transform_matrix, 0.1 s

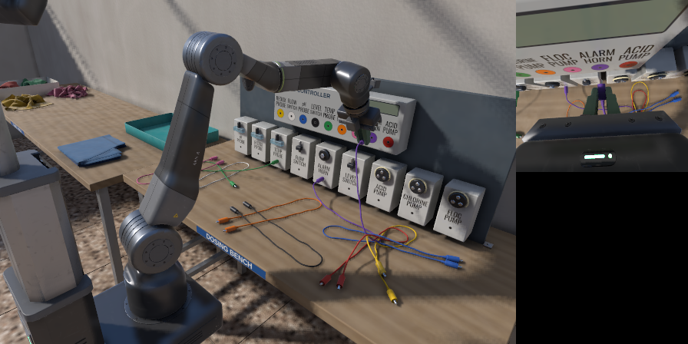R 688 -178 263, 52 0 -85, 0 -100 0, 13. Base. Camera -241 -637 615, 65 63 -43, 70 -71 1
matrix: 0.854 -0.005 0.521 0.688 -0.005 -1.000 -0.001 -0.178 0.521 -0.002 -0.854 0.263; gripper: 0.013
base: 0.000 0.000 0.000

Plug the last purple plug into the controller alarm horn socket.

matrix: 0.854 -0.005 0.520 0.702 -0.005 -1.000 0.000 -0.178 0.520 -0.002 -0.854 0.263; gripper: 0.000
